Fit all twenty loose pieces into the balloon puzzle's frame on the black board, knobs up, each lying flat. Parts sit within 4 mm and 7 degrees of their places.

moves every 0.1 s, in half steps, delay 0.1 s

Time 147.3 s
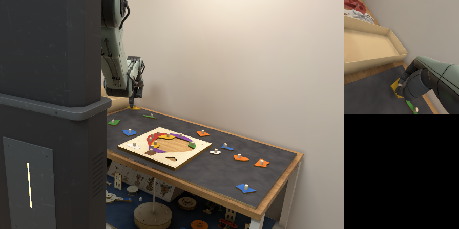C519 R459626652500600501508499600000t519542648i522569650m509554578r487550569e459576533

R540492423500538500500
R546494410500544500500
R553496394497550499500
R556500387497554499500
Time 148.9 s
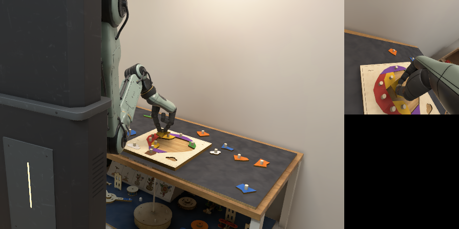C519 R501626572500600501599500513000t520542648i522569650m509554578r487551569e460602484

R500516500500500496500
R500516500500500496500
R500518500
R500518500
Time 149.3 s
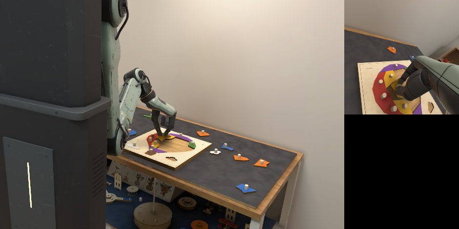C519 R501630571502600501599497512000t520542648i522569650m509554578r487551569e459603482

R500514500
R493510504
R486506511
R487502510
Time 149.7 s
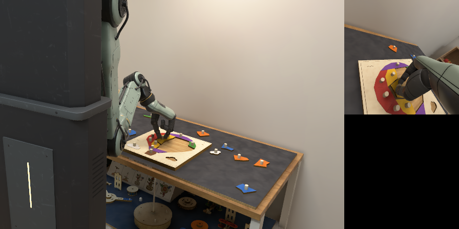C519 R500633572502600501599498512000t520542648i522569650m509554578r487551569e459603482

R496502505
R500502500
hold
hold
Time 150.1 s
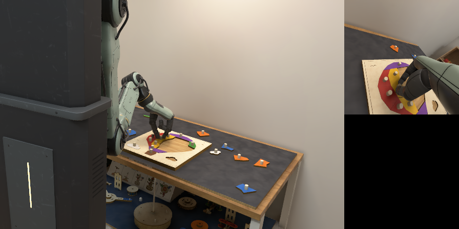C519 R499633573502600501599497512000t520542648i522569650m509554578r487551569e459603483

hold
hold
Rt501503499i500497499
Rt500501500i500499500
Rt500499500i500501500
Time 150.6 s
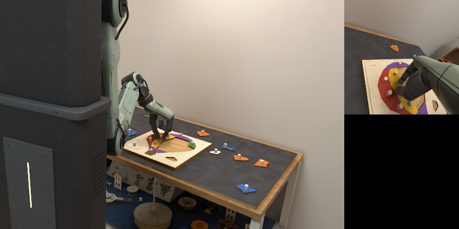C519 R499633573502600501599498512000t520542648i521569650m509554578r487551569e459603483

hold
Rt500499500i500501500
Rt500498500i500501500
Rt500496500i499503500
Rt500497500
Ri499503500m500500501r500500501
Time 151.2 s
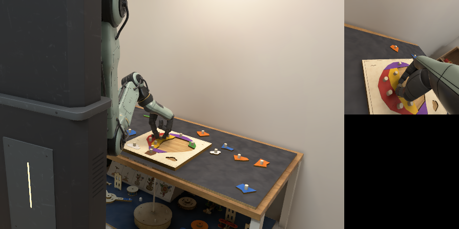C519 R499633573502600501599498512005t519539648i521572650m509554578r487551569e459603483

Rt500499500i500502500m500498504r500498505
R502498499i500502500m500498505r500498507
R502490499m500500503r500498507
R500482500m500500503r500499505
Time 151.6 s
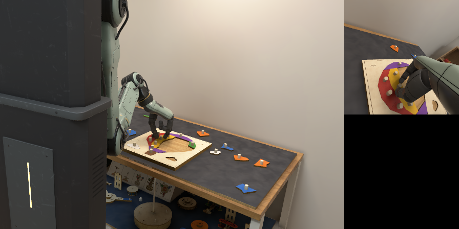C519 R499633573502600501599498512007t519537648i521575650m509552582r487549575e459603483

R501472502m499500503
R506466499500502500500m499500503r500500502
R521466492500508500500m500500503
R540474485500514500500m500500503
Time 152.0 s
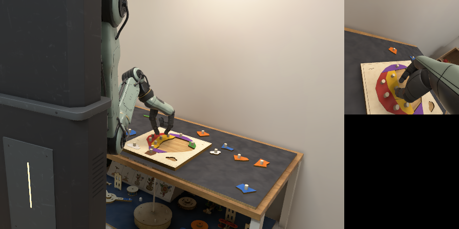C519 R500627572502600501599497511008t519537648i521576650m508552585r487548579e459602485

R567486479498522501500m500500503
R588494471498530501500
R603498466500536500500m500501502
R611500464500538500500
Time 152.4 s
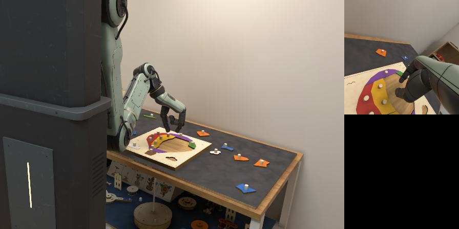C519 R516624567501600500600499492008t519537648i521576650m508552589r487549579e465601490

R613500463500538500500
R610502462500538500500
R606508462500538500500
R595512469499532498500
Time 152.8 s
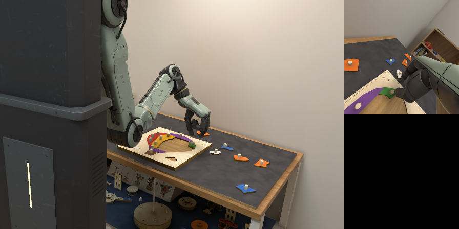C519 R541624559500600501593500464008t519537648i521576650m508553590r487549579e475598496

R574516476499526498500
R551514484499518498500
R525512492499508498500
R510508497
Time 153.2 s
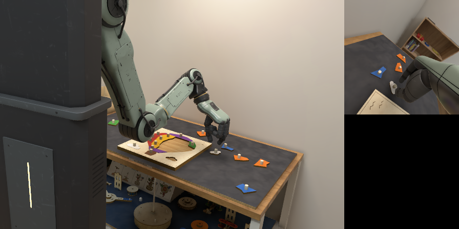C519 R555627555500600500586500448008t519537648i521576650m508553590r487549579e481595499

R502504499499502498500
hold
hold
hold
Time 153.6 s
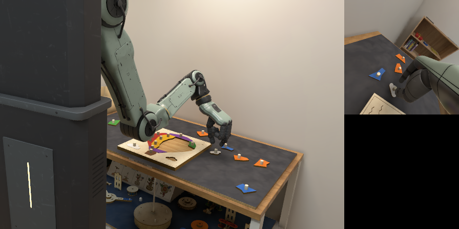C519 R556628555500600500585500447008t519537648i521576650m508553590r487549579e481595499

hold
R500510500
R500520500
R500526500
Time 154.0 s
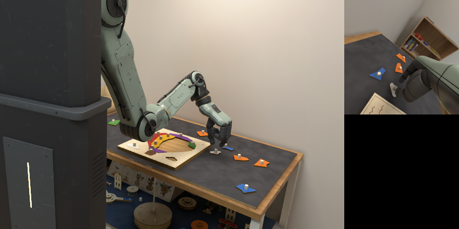C519 R556630555500600499585499448008t519537648i521576650m508553590r487549579e481595498

R500528500
R499524498
R499514498
R500506500
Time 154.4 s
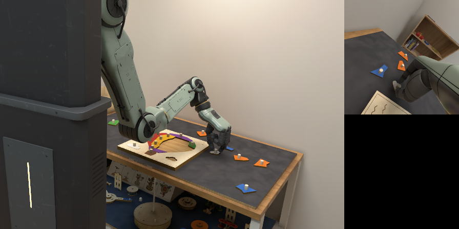C519 R556635554500600499585499448008t519537648i521576650m508553590r487549579e480596497

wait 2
R500500500t500501500i500499500
Rt500504500i500495500
hold
Rt500504500i500495500
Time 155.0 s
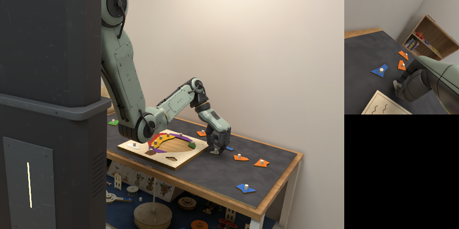C519 R556636555500600500585499448005t519539648i521573650m508553590r487549579e480596497

Rt500501500i500498500
Rt501504499i501495499m500500498r500500498
R500498500t501505499i501494498m500499496r500500496
R500492500t500506499i501493498
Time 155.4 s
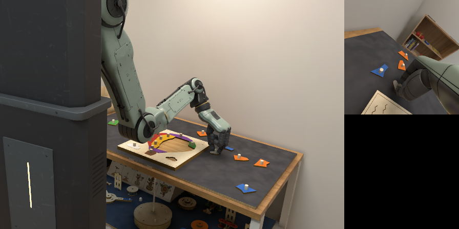C519 R556636555500600500585499448000t520542648i522570650m508553589r487549578e480596497

R500484500m500500496r500500496
R500474500m500500496r500500497
R500468500t501506498m500500496r500500497
R500472500m500500496r500501497
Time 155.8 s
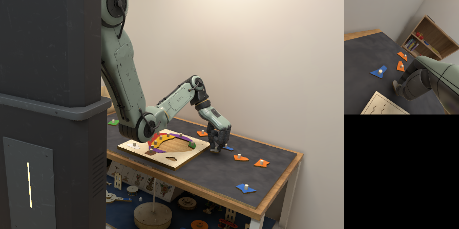C519 R556631555500600500585499448000t519542649i522569650m508552584r487549574e481595498

R500482500
Rm500500497r500501498
Rm500501497r500501498
hold
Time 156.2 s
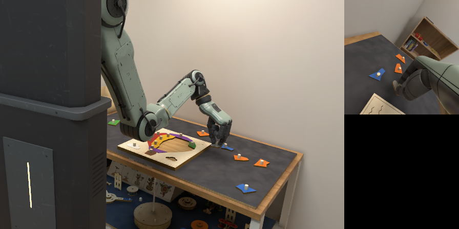C519 R556628555500600500585499447000t519542648i522569650m508552580r487550571e481595499

hold
R497496499501496502500
R493492497500492500500
R486488492500480500500
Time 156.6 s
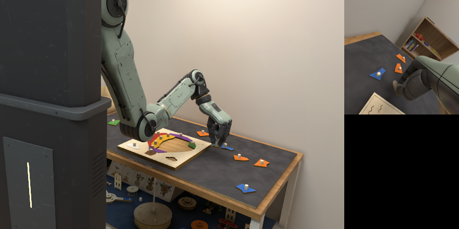C519 R555627554500600500587500450000t519542648i522569650m508554578r487550569e480595498

R477486488500466500500
R467486480502454499500
R461488477502444499500
R457492475500438500500
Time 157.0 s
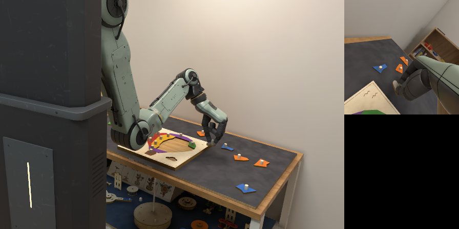C519 R549624551501600500598500482000t519542648i522569650m508554578r487550569e473601486

R455496476500436500500
R455500476501436502500
R455500476501436502500
R454500474500436500500
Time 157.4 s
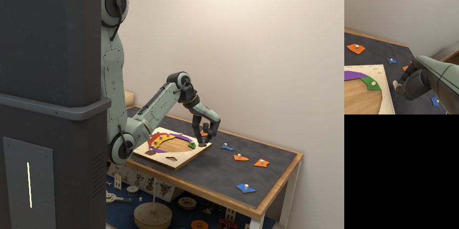C519 R539624545500600500595500531000t519542648i522569650m508554578r487550569e463604471

R457500475500436500500
R457502475501436502500
R455502476501436502500
R455500476501436502500
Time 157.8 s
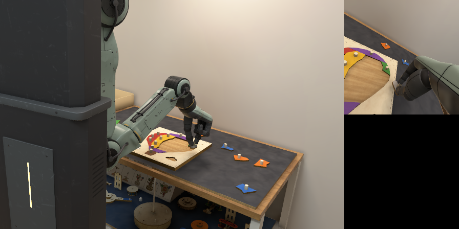C519 R529624539501600500569499572000t519542648i522569650m508554578r487550569e455605461

R455500476499436503500
R457502475499436503500
R457504475499436503500
R458508476499438503500
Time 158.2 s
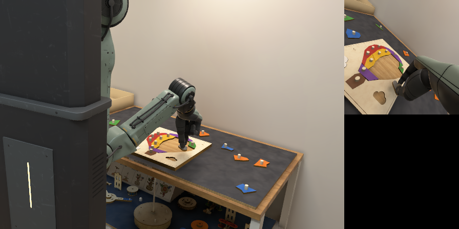C519 R519624534501600500526499596000t519542648i522569650m508554578r487550569e452605459

R462512479499444503500
R468514482498454501500
R478514487498466501500
R489512493499482503500
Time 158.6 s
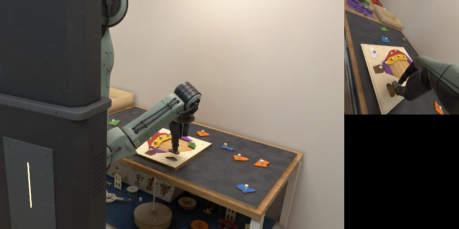C519 R512626530501600501491499600000t519542648i522569650m508554578r487550569e452605460

R495508496498494504500
hold
hold
hold
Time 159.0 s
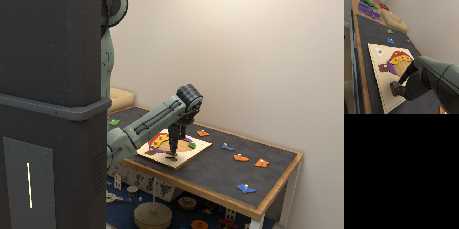C519 R511627529500600500488500599000t519542648i522569650m508554578r487550569e452605460

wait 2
R500510500511498507500
R501518497522498513500
R502518496522500513500
R501512495515502510500
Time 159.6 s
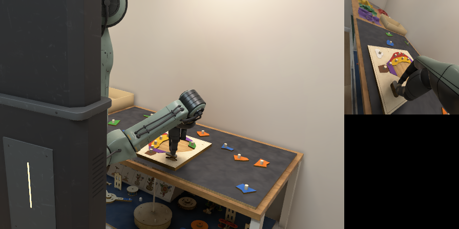C519 R511630529494599510488489599000t519542648i522569650m508554578r487550569e450605460

R502510496508502505500
R501508497504502500500
R502506496502504496500
R503502493500504493500
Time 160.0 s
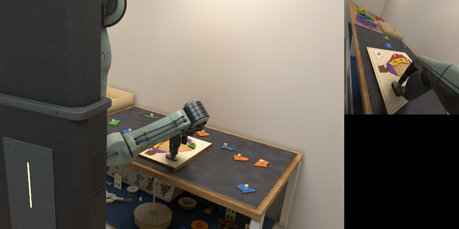C519 R511632529491598516489483598000t519542648i522569650m508554578r487550569e448604459

R500502496501504486500
R495502496502502480500
R493502497499498487500
R496502498495494496500
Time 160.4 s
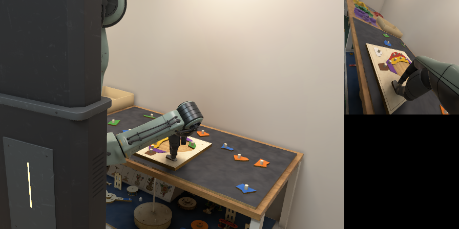C519 R511632528502598517489483598000t519543648i522569650m508554578r487550569e442604457

R501504502489494502500
R503506505481498504500
R503506505481500504500
R501504506486500504500t502504499i501494498
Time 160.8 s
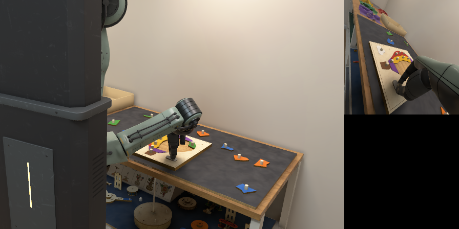C519 R511633528501600508487492599000t520543648i521570650m508554578r487550569e448604458

R500502504490500503500
R501502502
hold
hold
